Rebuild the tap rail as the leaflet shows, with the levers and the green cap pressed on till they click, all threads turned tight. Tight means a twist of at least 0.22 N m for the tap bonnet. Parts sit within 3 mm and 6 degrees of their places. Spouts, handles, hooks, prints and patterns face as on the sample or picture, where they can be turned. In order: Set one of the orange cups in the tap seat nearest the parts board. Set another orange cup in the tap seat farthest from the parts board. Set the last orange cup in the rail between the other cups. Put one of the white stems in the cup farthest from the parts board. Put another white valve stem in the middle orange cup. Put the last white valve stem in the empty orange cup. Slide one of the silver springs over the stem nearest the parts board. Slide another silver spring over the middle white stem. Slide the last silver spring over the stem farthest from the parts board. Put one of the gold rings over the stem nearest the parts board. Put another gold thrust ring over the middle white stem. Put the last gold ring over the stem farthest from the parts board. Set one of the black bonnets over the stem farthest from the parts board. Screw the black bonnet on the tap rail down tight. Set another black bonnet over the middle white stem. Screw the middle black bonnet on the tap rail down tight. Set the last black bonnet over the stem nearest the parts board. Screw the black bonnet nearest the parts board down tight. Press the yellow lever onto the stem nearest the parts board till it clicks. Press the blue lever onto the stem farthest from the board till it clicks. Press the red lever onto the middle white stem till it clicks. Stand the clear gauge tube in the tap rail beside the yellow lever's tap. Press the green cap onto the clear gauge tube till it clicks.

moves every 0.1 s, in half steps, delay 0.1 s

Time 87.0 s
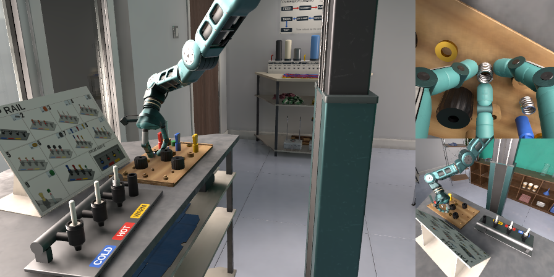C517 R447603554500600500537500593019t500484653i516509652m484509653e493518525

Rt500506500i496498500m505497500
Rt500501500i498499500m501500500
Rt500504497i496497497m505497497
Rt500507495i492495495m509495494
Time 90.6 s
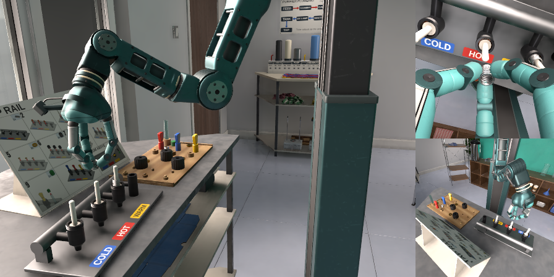C517 R435566431500600500543500590013t500488652i513508652m486508652e500535468

R500502500i490496495
R499512498i490496495
R500522496501500502500i490496495
R501526497i490496495
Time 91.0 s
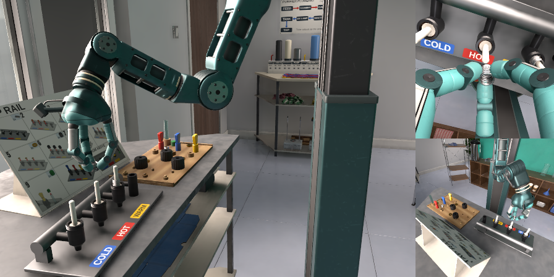C517 R435568431499600500543500590013t500488652i513508652m486508652e500535468

R500526500i490496495
R501522502i490496495
R498516501i490496495
R500512500i490497495
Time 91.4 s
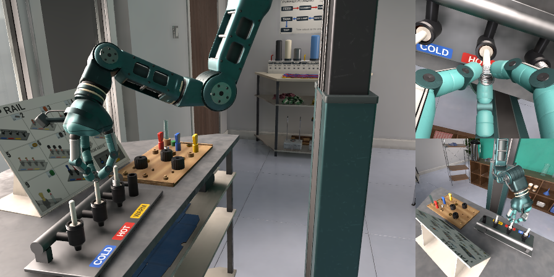C517 R435573431499600500543500590013t500488652i513508652m486508652e502536468

R500510500i489497495
R500506500i490497495
Ri490497495
Ri490497495
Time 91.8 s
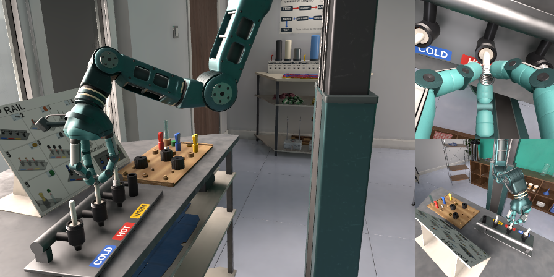C517 R435575431499600500543500590013t500488652i513508652m486508652e502536468

Ri490497495m512493493
R500500500i490497495
R500508500i490497495
R500518500i490497496
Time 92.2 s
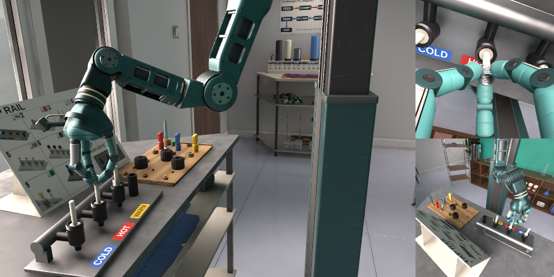C517 R435575431499600500543500590013t500488652i514508651m487508652e502536468

R500528500i490497496
R500534500i490497496
R500534500i489497495
R500530500i489497495
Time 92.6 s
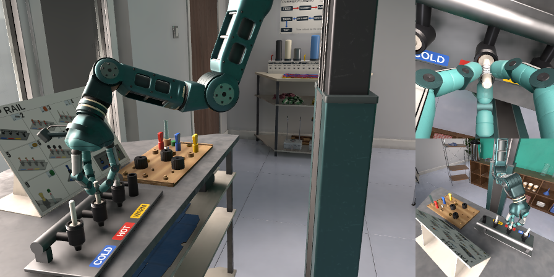C517 R435582431499600500543500590013t500488652i514508652m487508652e504537469

R500524500i489497495
R500516500t500506497i491498496m510495495
R500508500t500502499i497499499m504498498
Rt500499500i501500500m499500500
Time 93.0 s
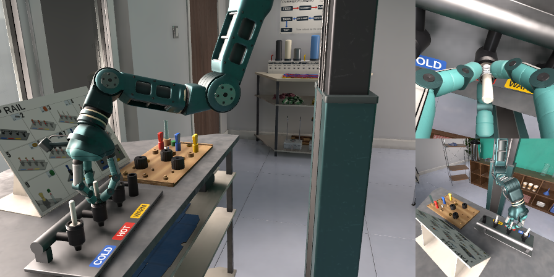C517 R435586431499600500543500590013t500487652i514508652m486508652e504537469

Rt500499500i501501500
Rt500498500i502501500m499501500
Rt500498500i502501500m498501500
Rt500494500i504503500m496503500
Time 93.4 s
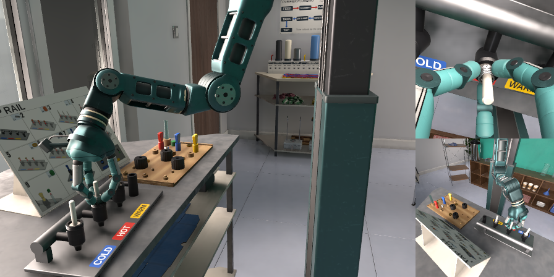C517 R435586431499600500543500590018t500485653i516509652m485509653e504537469

Rt500493500i505503500m495503500
Rt500494500i503502500m497502500
hold
R500498500t500498500
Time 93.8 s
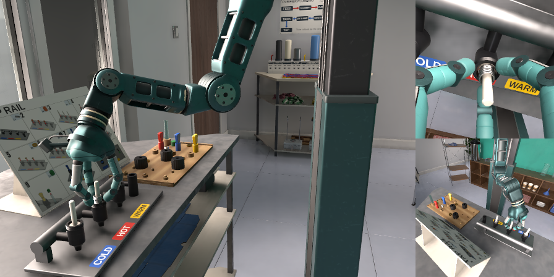C517 R435586431499600500543500590028t500478653i520511652m480511653e504537469

R500480500t500499500
R500458500
R500430504500504500500
R503414514500508500500
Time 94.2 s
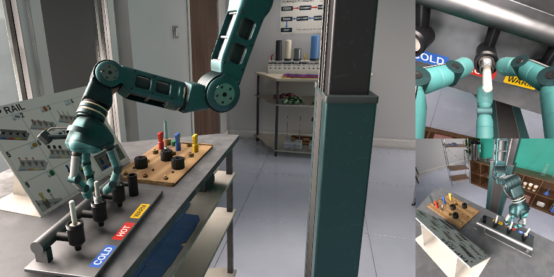C517 R435577431499600500544500590029t500477653i520511652m480511653e503536469

R508438545500512500500
R513474581501516497500
R517502600501518497500
R518514603500518500500
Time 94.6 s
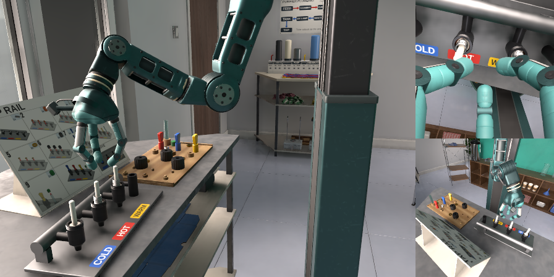C517 R437569446499600500554500584029t500477653i520511652m480511653e506538474

R518520603500518500500
R517520602502520499500
R517520602502520499500
R517520602502518499500
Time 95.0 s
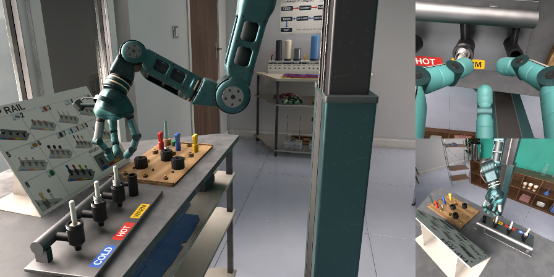C517 R441573469499600500566501575029t500477653i520511652m480511653e515540480

R516518603502518499500
R516518603502518499500
R517518602500518500500
R517520602500520500500
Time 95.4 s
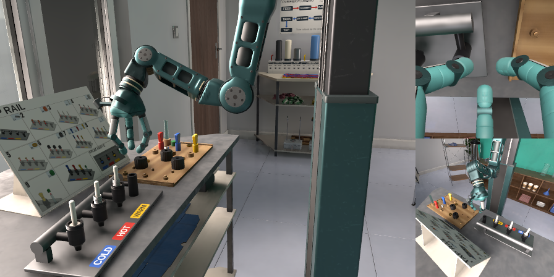C517 R445577491499600499576501565029t500477653i520511652m480511653e518541484

R517520602502520499500
R516518603502518499500
R517518604502518499500
R516518603502520499500
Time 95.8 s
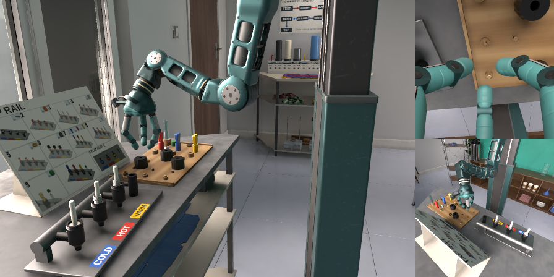C517 R449582514500600499584501554029t500477653i520511652m480511653e517540489

R517518602503520501500
R517518602503518501500
R517518602502518499500
R516518603502518499500
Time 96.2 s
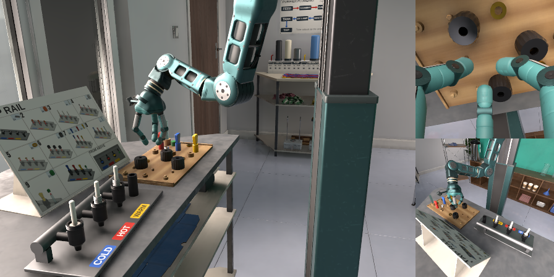C517 R453586537500600500591500541029t500477653i520511652m480511653e514538497

R516518603502520499500
R517518602500520500500
R517518600500518500500
R515518594502516499500
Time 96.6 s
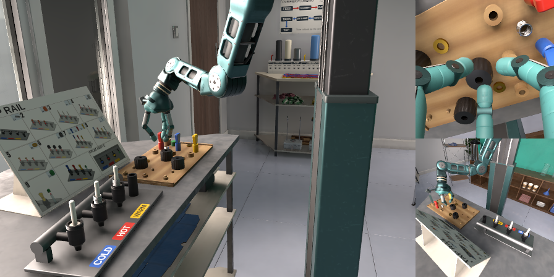C517 R456590559500600499596500527029t500477653i520511652m480511653e511533510

R511524569502514499500
R507530539503510501500
R503522514503506501500
hold
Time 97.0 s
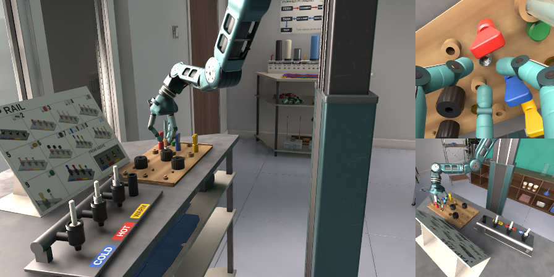C517 R458595570500600500598500519029t500477653i520511652m480511653e509530517

hold
R500500500
hold
hold
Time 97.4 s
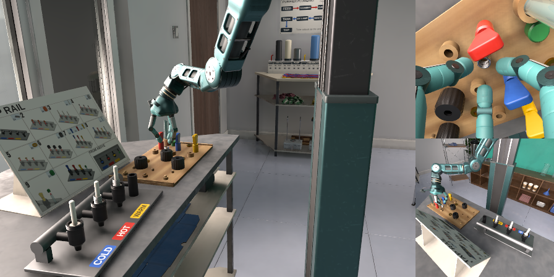C517 R458595570500600500598500519029t500477653i520511652m480511653e509530517

R500508500
R499518498
R499526498
R500530500
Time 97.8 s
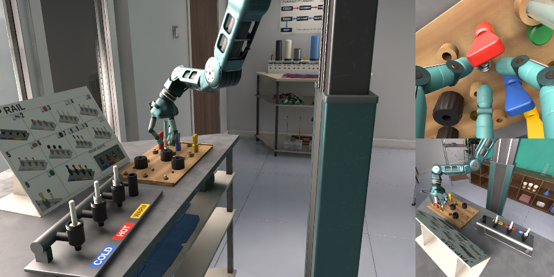C517 R458599569500600500598500519029t500477653i520511652m480511653e509530517

R500526500
R500518500
R500510500
hold
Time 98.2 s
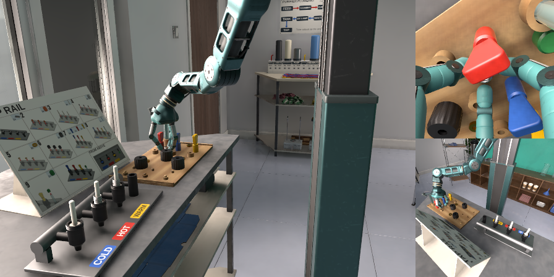C517 R458603569500600500598500519029t500477653i520511652m480511653e509529518

hold
Rt500502500i499499500m502499500
Rt500505500i497498500m504497500
Rt500505500
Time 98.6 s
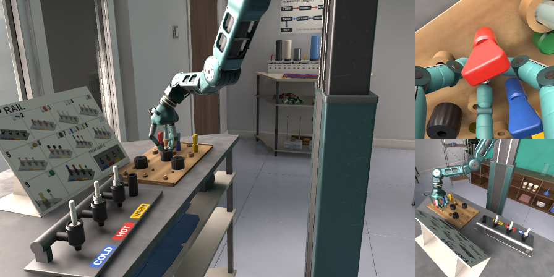C517 R458603570500600500598500519026t500479653i519511652m482511653e509529518

Rt500505500i496498500m505497500
Rt500505500i496498500m505497500
Rt500505500i496498500m505497500
Rt500505500i496498500m505497500
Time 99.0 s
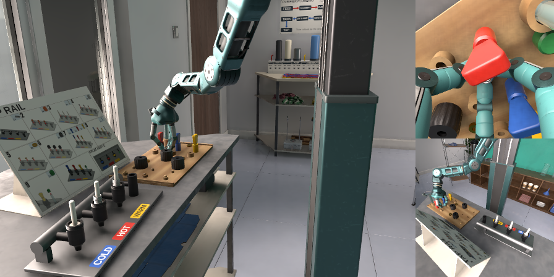C517 R458603570500600500598500519016t500485653i515509652m487508653e509529518

Rt500502499i499499500m502499499
Rt500505497i495497497m507496496
Rt500508495i491495494m511494493
R498498501t500509495i489494494m512493493
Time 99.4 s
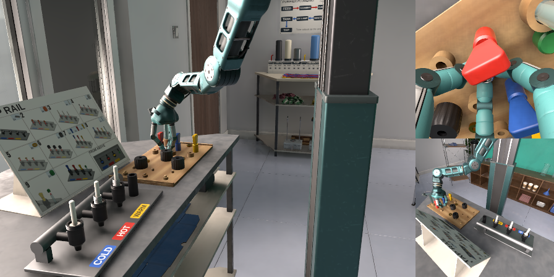C517 R458603570500600500598500519014t500485652i514508652m488507653e509529518

R498478501
R498454496500498500500
R497440472500494500500
R492436443499490498500
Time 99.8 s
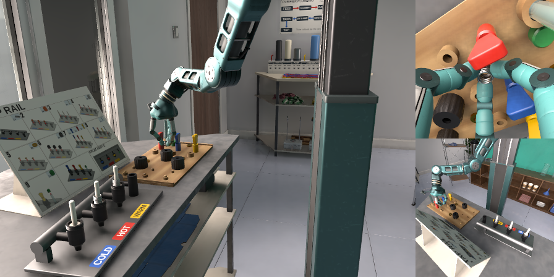C517 R458595568500600501598500521013t500486652i514508652m488507652e510531515

R487448416499490498500
R483466398500488500500
R482478392498488501500
R480480393497488499500
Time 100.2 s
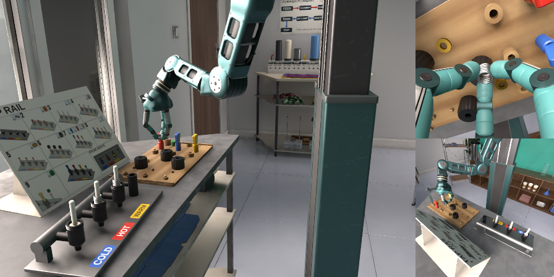C517 R454586547500600501596500529013t500486652i514508652m488507652e513537502

R480480393499488498500
R481480395500488500500
R482480394498488501500
R482480392497488499500
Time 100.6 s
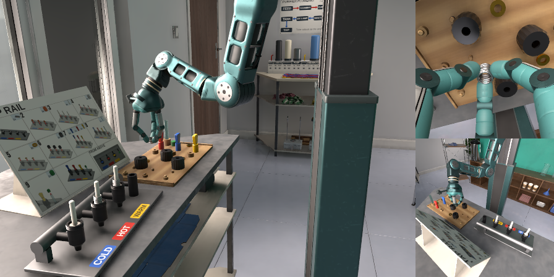C517 R450581524500600501592500538013t500486652i514508652m488507652e517540491

R481480395497488499500
R481480395498488501500
R482480394498488501500
R482478394498488501500
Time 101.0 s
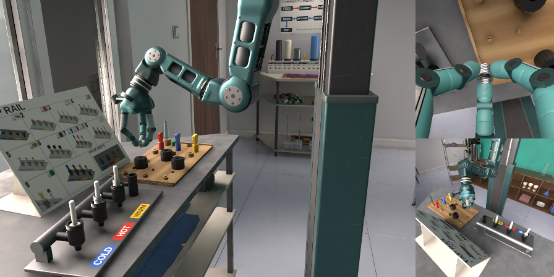C517 R446577500500600500588500547013t500486652i514508652m488507652e519541485

R481480395500488500500
R481480395500488500500
R481478395498490501500
R481478395497490499500
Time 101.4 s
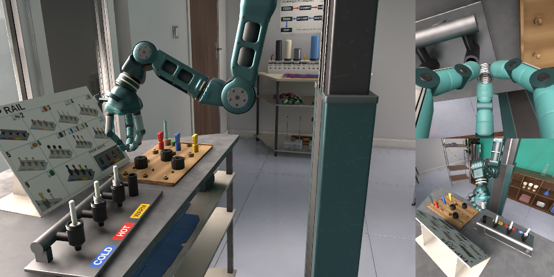C517 R442572477500600501584500554013t500486652i514508652m488507652e517541481

R481478395497488499500
R482480392498488501500
R482480392498488501500
R481478395500488500500
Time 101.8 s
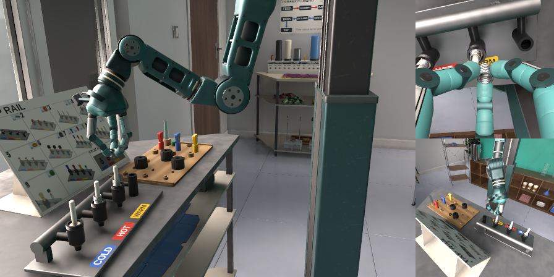C517 R438568453500600500579500561013t500486652i514508652m488507652e510539475

R481478395500488500500
R481480395498488501500
R481478395498488501500
R481478395498488501500
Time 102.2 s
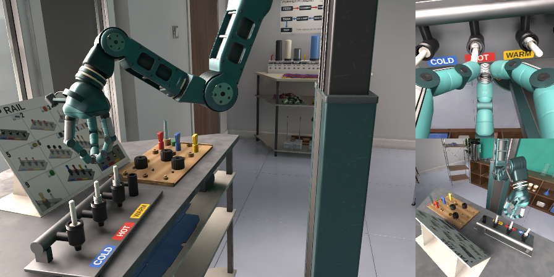C517 R433563430500600501573499568013t500486652i514508652m488507652e500535465

R482486397498488501500
R484496402500488500500
R488516430498490501500
R493532465498494501500
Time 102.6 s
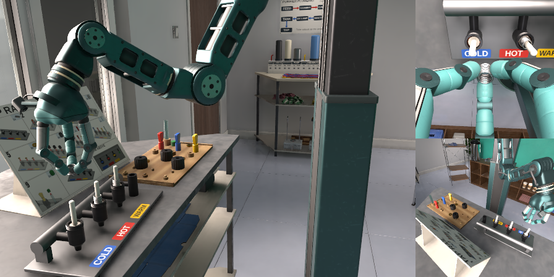C517 R430563410500600501567499574013t500486652i514508652m488507652e494529455

R499526489
hold
R501502502
hold
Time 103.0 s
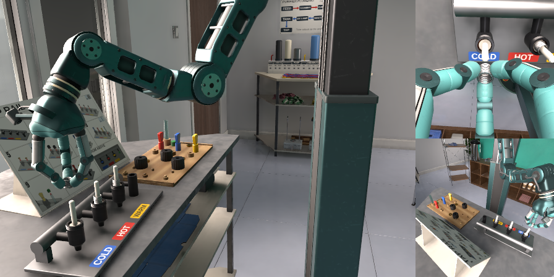C517 R430566408500600500566500575013t500486652i514508652m488507652e494529455

hold
R500510500497500499500
R503522501
R503528501498500501500
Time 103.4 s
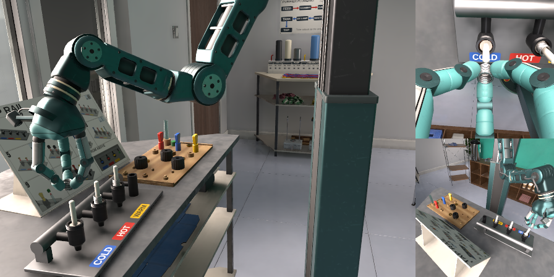C517 R430569408500600499566500575013t500486652i514508652m488507652e495530456

R502528499i491494495m511492493
R502522499
R500514500
R500512500
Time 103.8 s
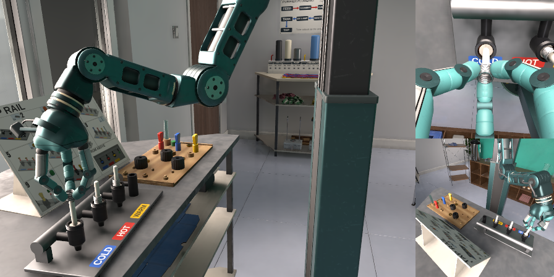C517 R430573408500600499566501575013t500486652i514508652m488507652e496531457

R501512502i491494495m511492493
Ri491494495m511492493
Ri491494495m511492493
Ri491494495m511492493
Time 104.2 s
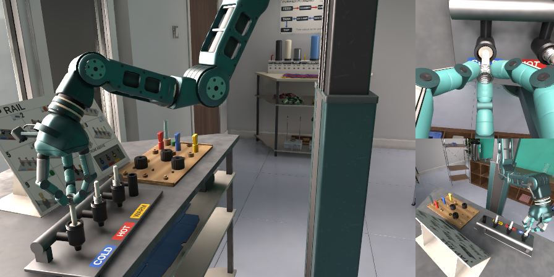C517 R430575408500600499566501575013t500486652i514508652m488507652e496531457

Ri491494495m510492493
R500502500i491494496m510492494
R500508500i491494496m510492494
R500518500i491494495m510492494
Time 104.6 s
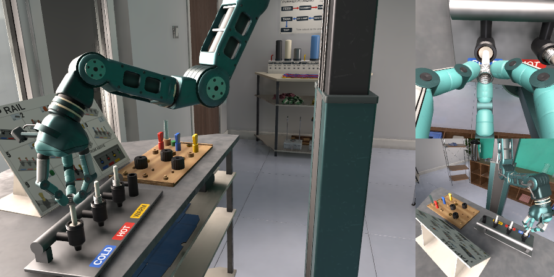C517 R430576408500600499566501575013t500486652i514508652m488507652e497531457

R500528500i491494495m511492494
R500534500i491494495m511492494
R500534500i491494495m511492494
R500530500i491494495m511492493
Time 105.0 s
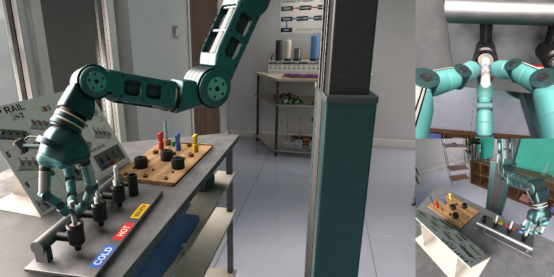C517 R430583408500600499566501575013t500486652i514508652m488507652e497532457

R500522500i491494495m511492493
R500516500t500507497i493495496m509493495
Rt500503499i497498499m503498499
Rt500499500i501500500m499500500
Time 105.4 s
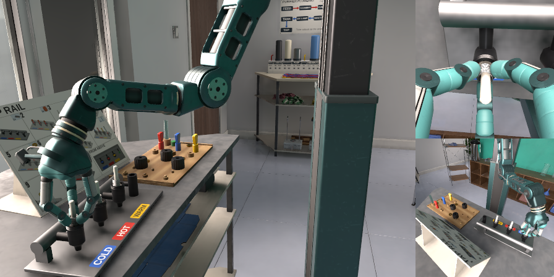C517 R430586408500600499566501575013t500485652i514508652m488507652e498532457

Rt500499500m499501500
Rt500498500i502501500m498501500
Rt500498500m498501500
Rt500495500i505503500m494503500
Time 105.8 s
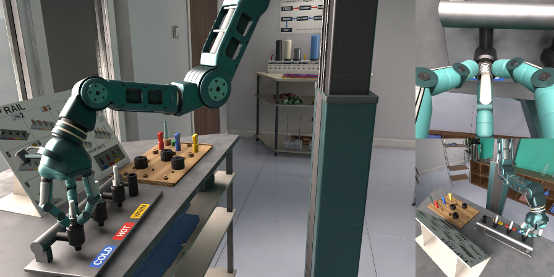C517 R430586408500600499566501575018t500483653i516509652m486508652e498532457

Rt500495500m493504500
Ri503502500m495503500
Rt500498500
R500498500t500498500i501501500m499501500
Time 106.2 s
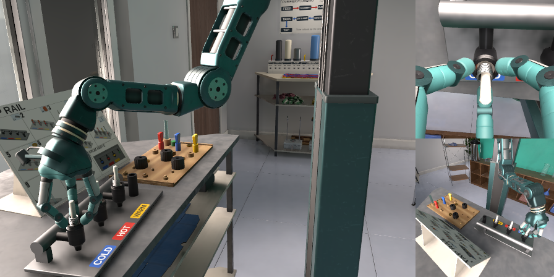C517 R430586408500600499566501575029t500478653i519511652m480512653e498532457

R500480500t500498500
R500458500t500498500
R498430501
R501410506
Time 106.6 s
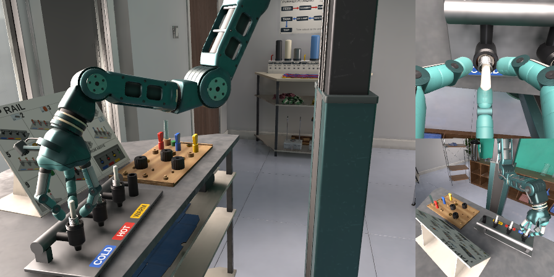C517 R430577408499600499566502575031t500476653i520512652m479512652e497531457

R508410528499498498500
R515422551
R524452576502498499500
R531482592i501500500
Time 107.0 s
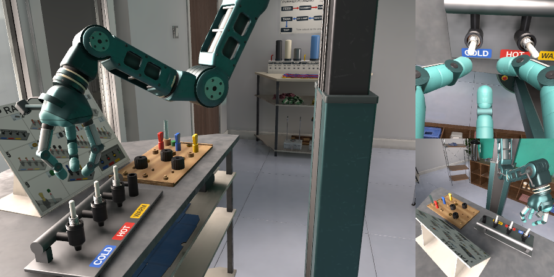C517 R433561418499600498565502576031t500476653i520512652m479512652e497532461

R533506600502498499500
R531520601502496499500
R531526597
R531528597501498497500
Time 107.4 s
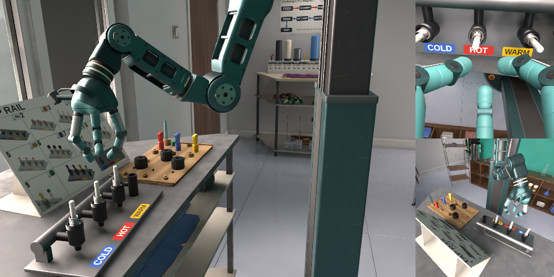C517 R440564440499600499564502577032t500476653i521512652m479512652e507538472

R531528597
R531528597502498499500
R531528597
R531526597502498499500
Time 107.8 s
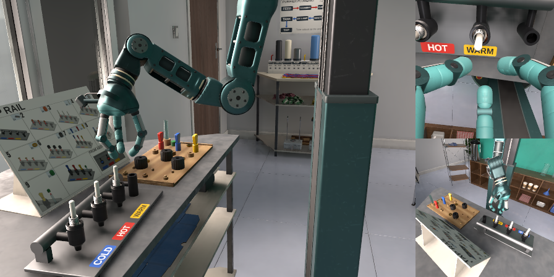C517 R447570461500600499563501578032t500476653i521512652m479512652e518541479

R531526597
R529528598502498499500
R529528598502498499500
R531526597502498499500
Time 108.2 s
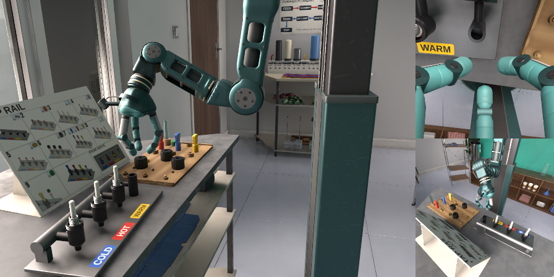C517 R453576483500600499562501579032t500476653i521512652m479512652e524542481

R532526599502498499500
R531526597502498499500
R529526598
R529526598502498499500
